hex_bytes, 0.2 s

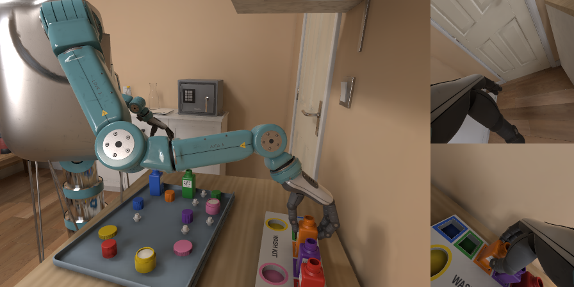R 212 331 481, 0 100 0, 97 0 -26, 33, tips 15 22 124, 21 69 125, 4 70 125. L -276 375 1274, 0 100 0, -93 0 -38, 96, tips 15 12 123, 21 -106 124, 4 -106 125. Base. Camera 419, 1 28 96, 100 -2 0

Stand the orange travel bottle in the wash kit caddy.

801802840800800800D08800800800800800800800800800800800800800800800000800800800800800800800800800800800800
